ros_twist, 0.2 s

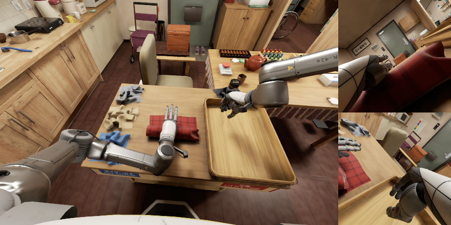R 560 -241 138, 0 0 -100, 93 37 0, 26, tips 15 29 134, 25 71 136, 7 72 135, -11 72 132. L 542 13 11, 57 -2 -82, -82 3 -57, 40, tips 30 -104 102, 29 -155 105, 5 -166 110, -19 -156 105. Base. Camera 131 4 642, 63 4 -77, 7 -100 0

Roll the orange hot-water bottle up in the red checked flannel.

right_twist: {linear: {x: 0.000, y: 0.000, z: 0.000}, angular: {x: 0.00, y: 0.00, z: 0.00}}
right_gripper: {position: 0.026}
right_thumb: {thumb_x: 0.000, thumb_y: 0.000, thumb_z: 0.000}
right_index: {index_x: 0.000, index_y: 0.000, index_z: 0.000}
right_middle: {middle_x: 0.000, middle_y: 0.000, middle_z: 0.000}
right_ring: {ring_x: 0.000, ring_y: 0.000, ring_z: 0.000}
left_twist: {linear: {x: 0.038, y: -0.003, z: -0.001}, angular: {x: 0.00, y: 0.00, z: 0.00}}
left_gripper: {position: 0.041}
left_thumb: {thumb_x: 0.000, thumb_y: 0.000, thumb_z: 0.000}
left_index: {index_x: 0.000, index_y: 0.000, index_z: 0.000}
left_middle: {middle_x: 0.000, middle_y: 0.000, middle_z: 0.000}
left_ring: {ring_x: 0.000, ring_y: 0.000, ring_z: 0.000}
cmd_vel: {linear: {x: 0.000, y: 0.000}, angular: {z: 0.00}}
